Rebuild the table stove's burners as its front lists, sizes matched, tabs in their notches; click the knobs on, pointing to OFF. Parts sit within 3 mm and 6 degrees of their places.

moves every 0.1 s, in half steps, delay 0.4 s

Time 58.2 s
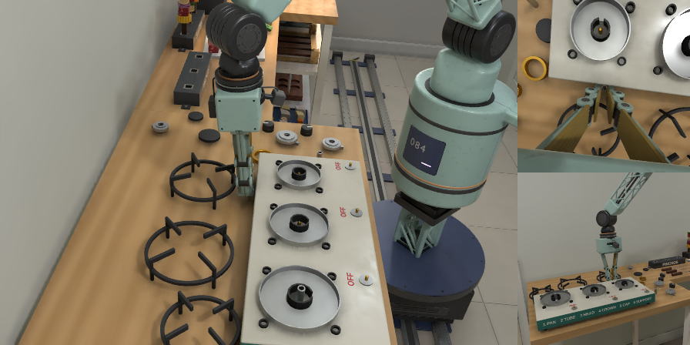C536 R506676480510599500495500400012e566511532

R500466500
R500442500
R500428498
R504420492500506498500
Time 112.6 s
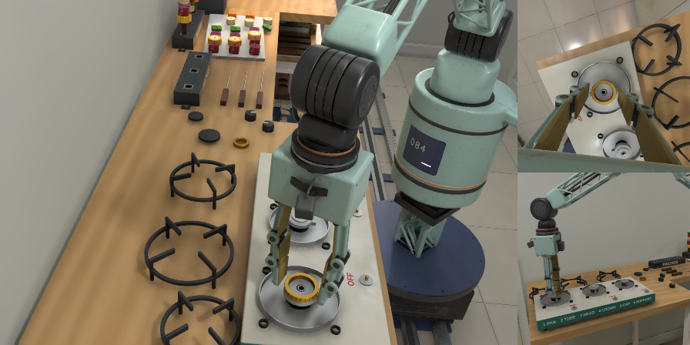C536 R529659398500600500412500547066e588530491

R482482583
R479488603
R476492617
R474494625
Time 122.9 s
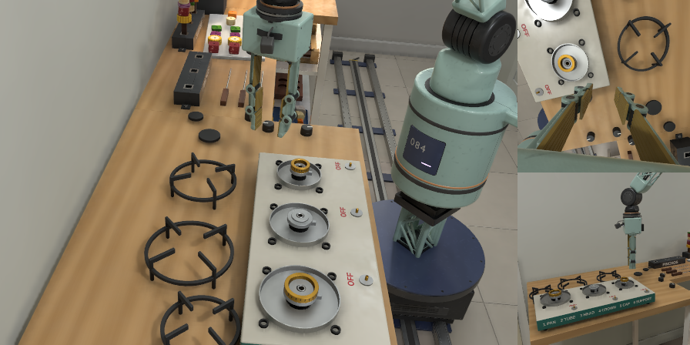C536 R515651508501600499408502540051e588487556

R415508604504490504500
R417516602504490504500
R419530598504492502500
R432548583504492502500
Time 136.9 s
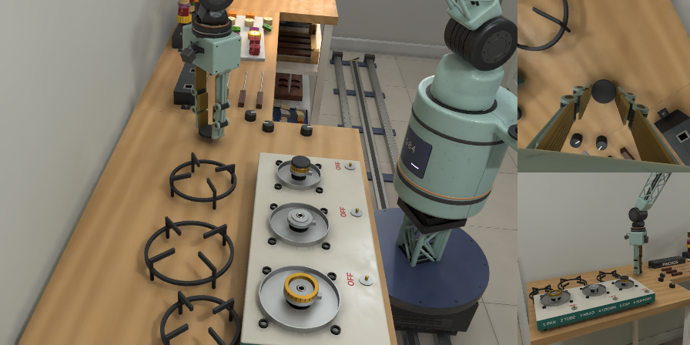C536 R482674539500600500433500574054e557502561

R535446396
R540470384
R540486378
R542498376
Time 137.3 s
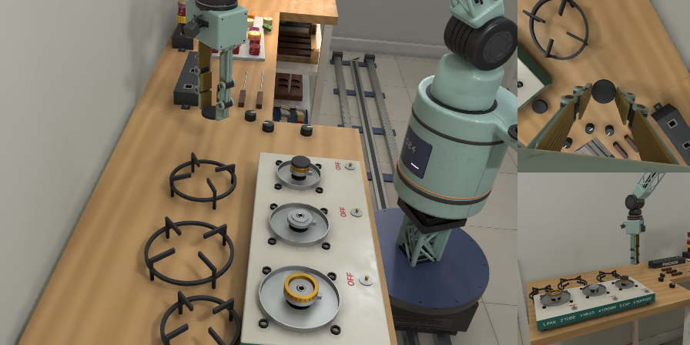C536 R485655529499600500433499575054e568494560

R542502376
R542502378
R542502378
R542502376
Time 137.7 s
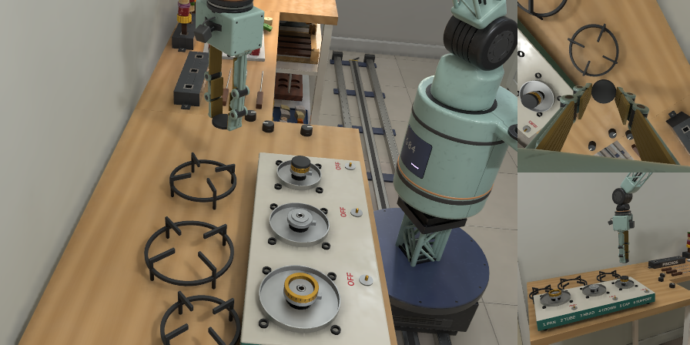C536 R493649505499600502433498575054e576492549

R542502376
R542502376
R542502376
R540502376
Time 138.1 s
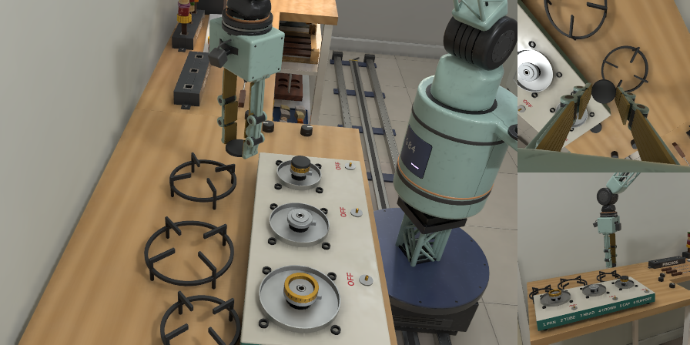C536 R502649479500600502433498575054e579495536

R540502378
R542502378
R542504376
R540504376
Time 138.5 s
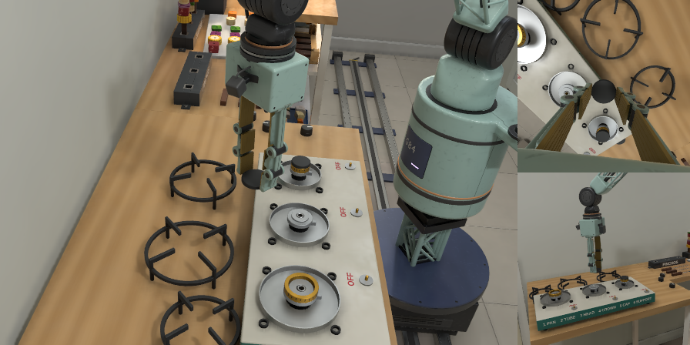C536 R511649453500600502433498575054e582499522

R540506380
R537508392
R531508405
R524512423
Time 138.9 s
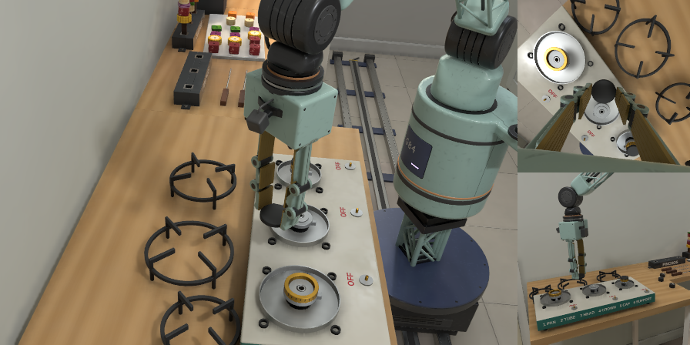C536 R520649427500600502433499575054e585506507

R519516441
R510520464
R503520484
R500514496
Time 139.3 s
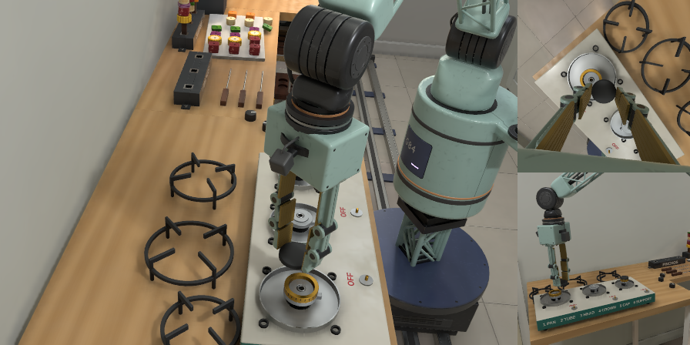C536 R527650405500600502433499574054e588516494

hold
hold
hold
hold
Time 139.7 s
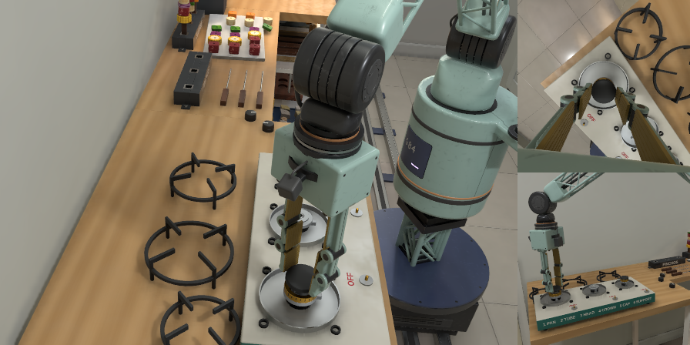C536 R529654398500600501433499574054e588520488

hold
R500504500
R500506500
R500508500
R500508500
R500508500
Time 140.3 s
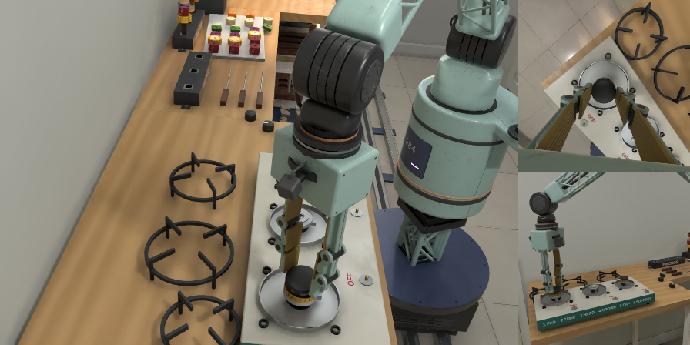C536 R530654399500600500433500574054e588520488

hold
hold
R500500500
hold
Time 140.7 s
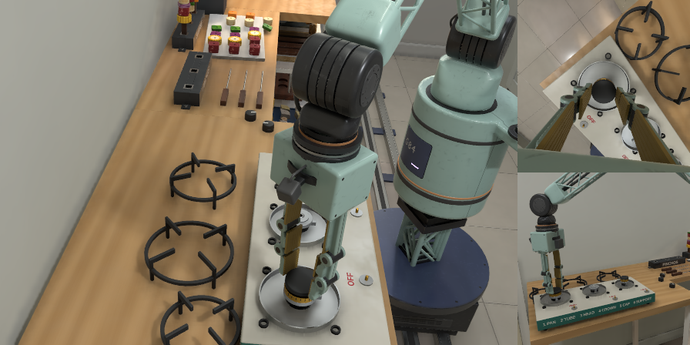C536 R529656398500600500433500574054e588521488

R500500500500500500512
hold
hold
hold
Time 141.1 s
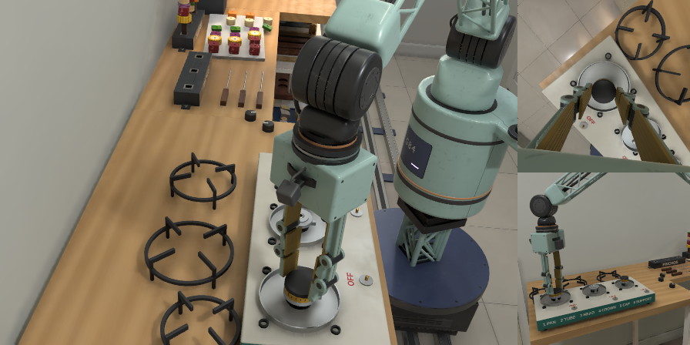C536 R529656398500600500433500574054e588521488

hold
hold
R500486500
R496470504500500500496
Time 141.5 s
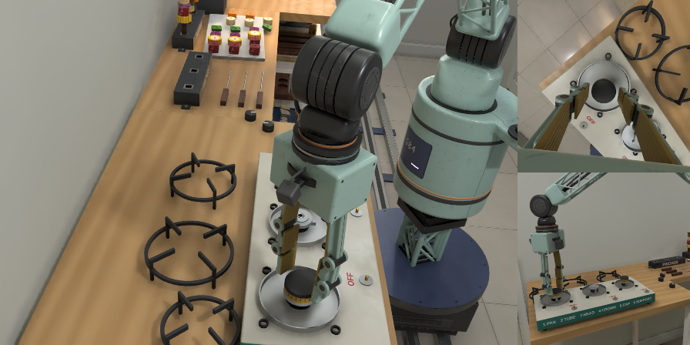C536 R529656398500600500433500574066e588521488

R477466519
R452476534
R429488553
R415492564500502498500
R404494572500504500500
R398498575500504500500
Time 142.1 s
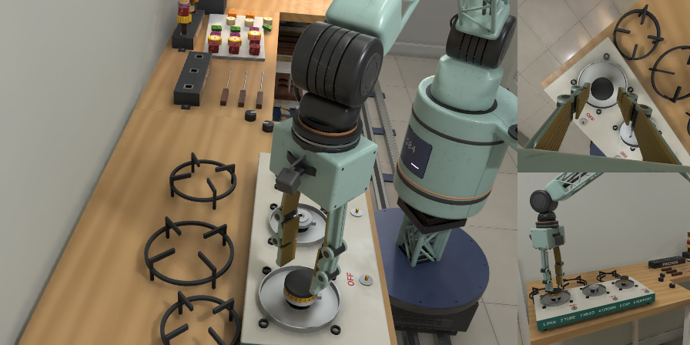C536 R528651400500600500433500574062e588519490

R398500577
R396504579502504502500
R400510575
R402518573502504502500
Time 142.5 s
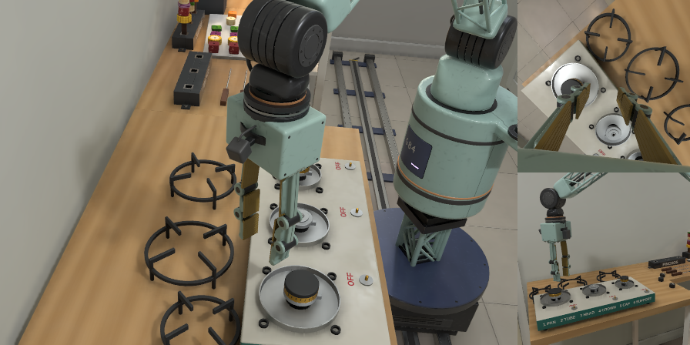C536 R511649413501600500434501575062e579518497

R415532564
R429544553
R452550534500502504500
R471550521
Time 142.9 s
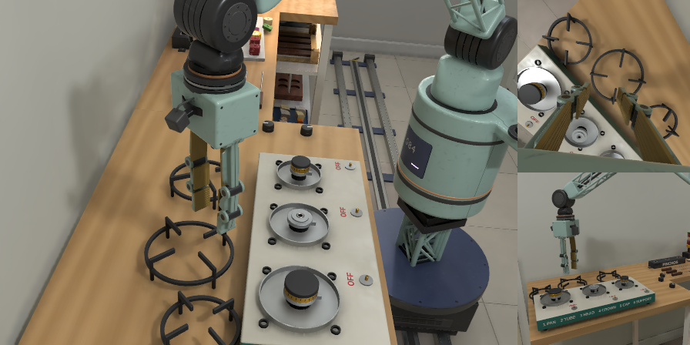C536 R489650429501600500436501577062e567521505

R488540509
R496528504
R500510500
hold
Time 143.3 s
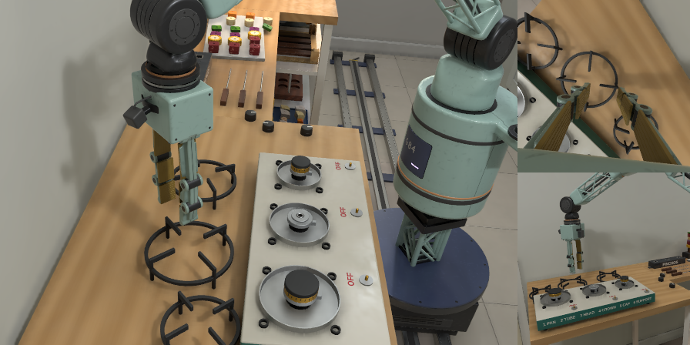C536 R474658441502600499437502578062e556527510

hold
R502500500
R502502500
R502512500
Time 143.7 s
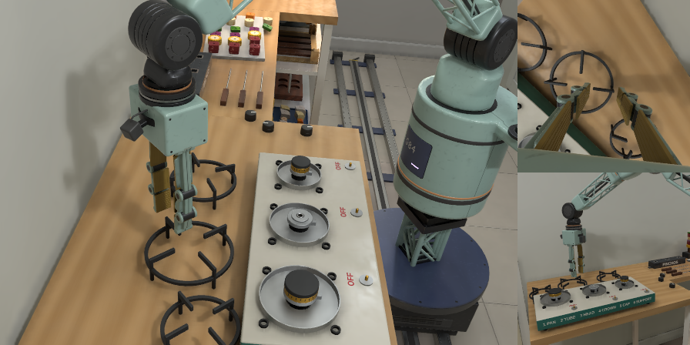C536 R472664442500600499437501578062e554529509

R500522500
R500522498
R500514500
hold
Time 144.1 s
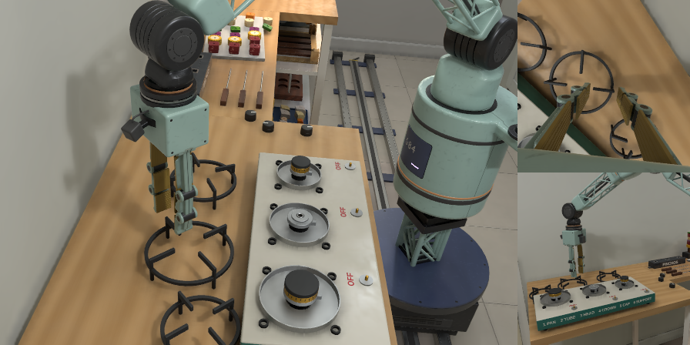C536 R472665442500600500437500578062e555529509

hold
hold
R500500498500500500483
hold
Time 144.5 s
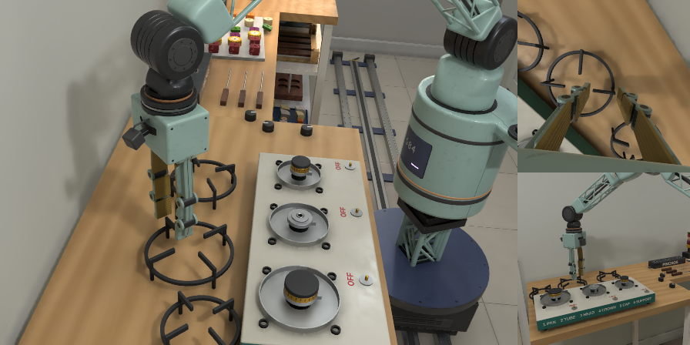C536 R472668442500600500437500578062e554530508

hold
hold
hold
hold
